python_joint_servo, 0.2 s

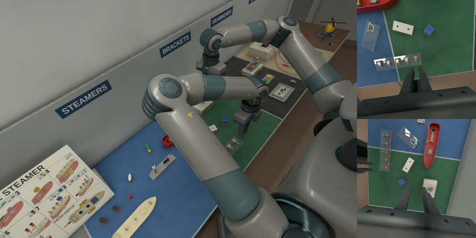R joints 109 33 -89 101 -72 97 -21, 575 -146 196, -1 0 -100, 100 0 -1, 36. L joints 118 -1 -100 120 -69 68 114, 350 -101 108, -1 -1 -100, 0 -100 1, 17. Torso joints 569. Base. Camera 173 387 786, 51 -40 -76, -70 -70 -11
right.servo_j([1.895, 0.578, -1.561, 1.771, -1.264, 1.698, -0.358])
right.gripper.move(0.036)
left.servo_j([2.067, -0.009, -1.743, 2.099, -1.205, 1.179, 1.992])
left.gripper.move(0.017)
torso.move(0.569)
base.move(0.000, 0.000, 0.000)

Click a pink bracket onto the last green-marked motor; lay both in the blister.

left.servo_j([2.074, -0.010, -1.737, 2.096, -1.199, 1.184, 1.990])
